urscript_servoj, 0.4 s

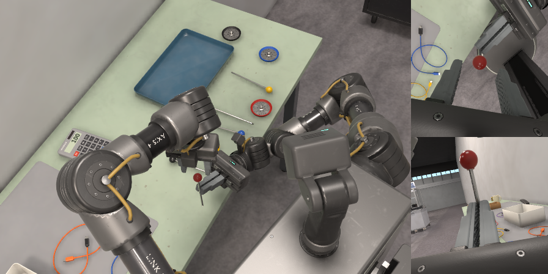R joints 46 48 -87 121 17 27 -126, 391 -40 1040, 5 94 34, 100 -6 0, 4. L joints 131 -2 -97 105 -69 37 143, 392 -32 1145, 1 0 -100, -85 -52 0, 45. Torso joints 729. Camera -100 374 2199, 42 -38 -83, -75 -66 -7
servoj([0.8067, 0.8320, -1.5217, 2.1154, 0.2910, 0.4638, -2.2004]) # right
rq_move(247) # right
servoj([2.2917, -0.0349, -1.6957, 1.8260, -1.2093, 0.6486, 2.4899]) # left
rq_move(150) # left
set_torso([0.729])

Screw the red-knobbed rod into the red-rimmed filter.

servoj([0.8069, 0.8328, -1.5215, 2.1172, 0.2908, 0.4631, -2.1997]) # right
rq_move(254) # right
servoj([2.2810, -0.0326, -1.6766, 1.8292, -1.2307, 0.6505, 2.6292]) # left
